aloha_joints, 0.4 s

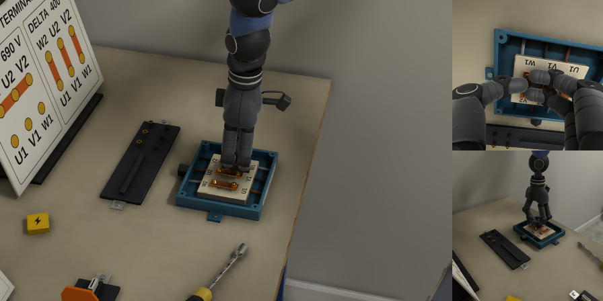R joints 109 43 -116 118 -71 4 42, 676 -217 832, 3 2 -100, -52 85 0, 0, tips 0 -11 159, 15 11 160, -15 7 158. Torso joints 591. Base. Camera -25 680 1718, 50 -62 -60, -77 -64 2
[1.899, 0.744, -2.028, 2.062, -1.231, 0.077, 0.733, 0.00, 0.000, -0.011, 0.159, 0.015, 0.011, 0.160, -0.015, 0.007, 0.158, 0.591, 0.000, 0.000, 0.000]

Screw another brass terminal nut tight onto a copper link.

[1.870, 0.750, -1.986, 2.063, -1.285, 0.048, 1.513, 0.00, 0.000, -0.008, 0.157, 0.015, 0.007, 0.158, -0.015, 0.007, 0.159, 0.591, 0.000, 0.000, 0.000]
